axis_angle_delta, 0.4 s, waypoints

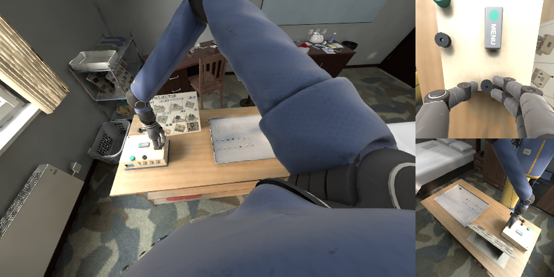R 707 18 922, 0 -1 -100, 93 -38 0, 28, tips 0 -26 176, 15 25 178, -15 25 178. Base. Head -26 53. Camera 126 -35 1645, 54 -26 -80, -43 -90 0

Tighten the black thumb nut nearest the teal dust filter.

position: 0.0 0.0 0.0; rotation: 0.07 -0.06 -1.00 0.1; gripper: 1.3; thumb: 0.0 0.7 0.0; index: 0.0 -0.6 0.0; middle: 0.0 -0.7 0.0
